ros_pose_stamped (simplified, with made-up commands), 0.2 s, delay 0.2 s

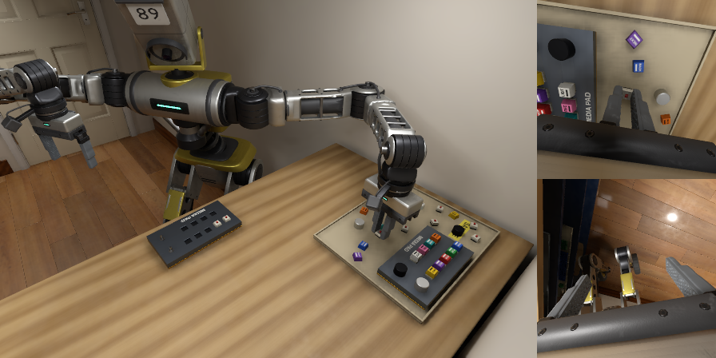R 306 -175 138, 0 0 -100, 0 -100 0, 110. L 225 590 53, 0 0 -100, -62 -78 0, 14. Base. Camera 775 509 563, -76 -26 -59, -32 95 0
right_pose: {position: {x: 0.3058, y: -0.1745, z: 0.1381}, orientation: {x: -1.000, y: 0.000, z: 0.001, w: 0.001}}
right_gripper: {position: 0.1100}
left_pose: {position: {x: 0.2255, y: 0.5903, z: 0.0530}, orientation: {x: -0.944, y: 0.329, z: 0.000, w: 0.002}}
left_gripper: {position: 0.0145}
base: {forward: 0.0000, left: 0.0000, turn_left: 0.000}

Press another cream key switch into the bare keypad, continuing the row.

right_pose: {position: {x: 0.3059, y: -0.1745, z: 0.1381}, orientation: {x: -1.000, y: 0.000, z: 0.001, w: 0.001}}
left_pose: {position: {x: 0.2535, y: 0.4790, z: 0.0580}, orientation: {x: -0.951, y: 0.310, z: 0.000, w: -0.001}}
left_gripper: {position: 0.0077}
